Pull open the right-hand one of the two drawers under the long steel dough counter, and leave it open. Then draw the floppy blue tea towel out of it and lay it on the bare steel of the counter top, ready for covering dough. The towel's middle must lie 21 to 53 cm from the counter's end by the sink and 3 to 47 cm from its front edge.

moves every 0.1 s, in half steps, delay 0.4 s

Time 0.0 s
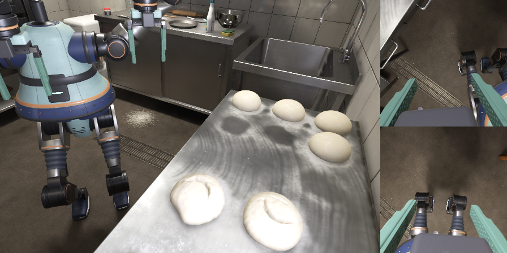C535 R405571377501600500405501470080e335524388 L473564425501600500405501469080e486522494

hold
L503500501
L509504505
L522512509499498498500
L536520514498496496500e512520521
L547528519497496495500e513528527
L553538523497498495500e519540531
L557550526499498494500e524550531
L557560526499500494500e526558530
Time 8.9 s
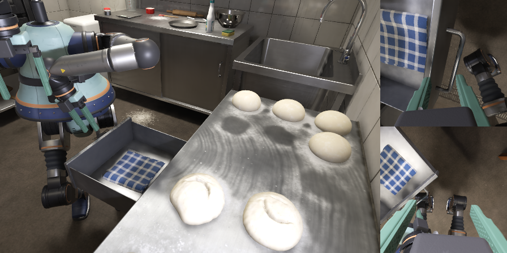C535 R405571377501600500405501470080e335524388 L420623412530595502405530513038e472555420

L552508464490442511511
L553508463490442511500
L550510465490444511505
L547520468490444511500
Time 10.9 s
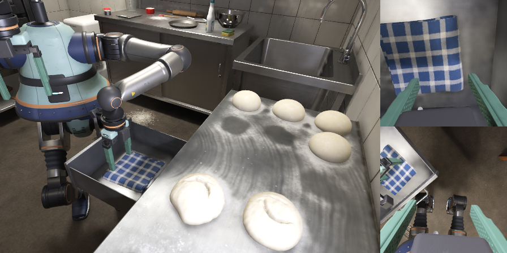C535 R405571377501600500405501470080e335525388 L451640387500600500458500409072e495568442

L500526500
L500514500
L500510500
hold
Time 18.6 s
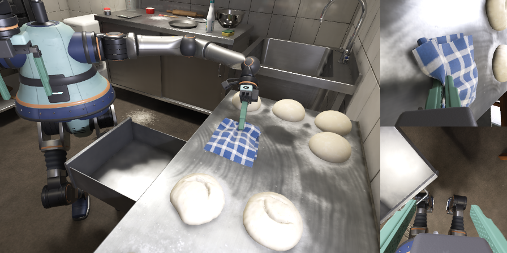C535 R405571377501600500405501470080e335524388 L551614406485570430468429437004e504570493

hold
L500500500500500500504
L504486513
L507466532500500500505
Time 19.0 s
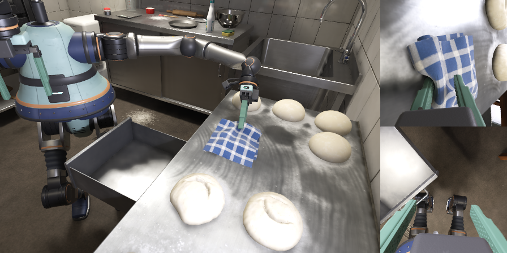C535 R405571377501600500405501470080e335524388 L551614406484570430467429437030e504570493

L498444546
L481430547500500500505
L464422540
L449418533
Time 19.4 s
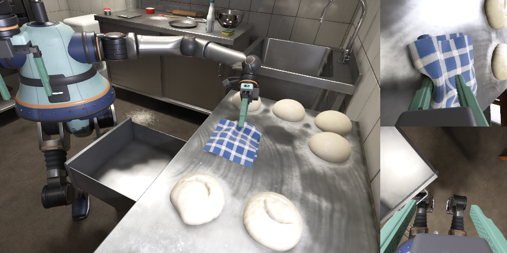C535 R405571377501600500405501470080e335524388 L551612408484570430467429437038e504570493

L451428528
L461444521
L478468510
L493488503501502502503
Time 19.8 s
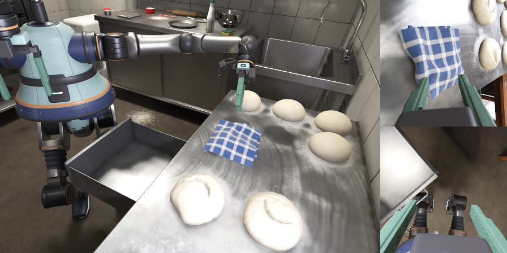C535 R405571377501600500405501470080e335524388 L547599416485569430467429437043e502570503

L497498499
hold
hold
hold
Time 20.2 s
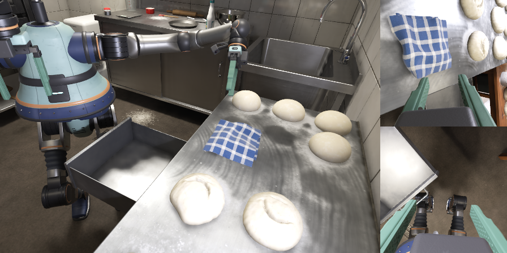C535 R405571377501600500405501470080e335524388 L539586421485570430468429437043e499571509

hold
hold
hold
hold
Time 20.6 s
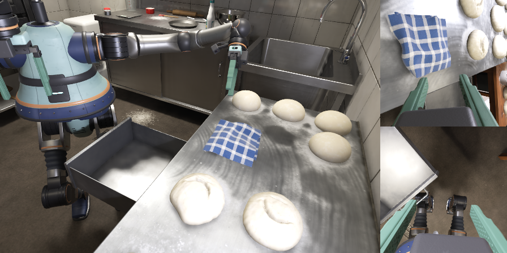C535 R405571377501600500405501470080e335524388 L539586421484570430468429437046e500570508

hold
hold
hold
hold
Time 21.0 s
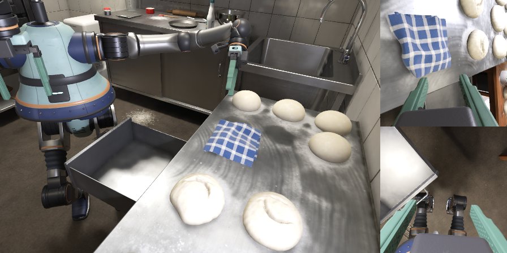C535 R405571377501600500405501470080e335524388 L539586421484570430468429437046e500570508

done
